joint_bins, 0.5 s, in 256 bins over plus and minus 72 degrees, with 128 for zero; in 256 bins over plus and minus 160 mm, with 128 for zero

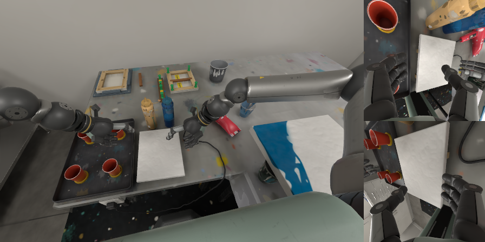R joints 95 52 -110 122 -40 5 -109, 451 -65 121, 4 59 -80, -4 -80 -60, 74, tips 0 -47 145, 23 45 147, 0 45 147, -23 45 147. L joints 98 62 -102 125 -54 0 -117, 494 160 160, 24 -44 -87, -3 -90 44, 74, tips 0 47 145, 23 -45 147, 0 -45 146, -23 -45 147. Torso joints 666. Base. Camera 129 -16 647, 62 -12 -78, -19 -98 0

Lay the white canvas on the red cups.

128 128 128 128 128 128 128 151 128 128 128 128 128 128 128 128 128 128 128 128 119 121 124 129 143 127 132 152 128 128 128 128 128 128 128 128 128 128 128 128 127 128 128 128
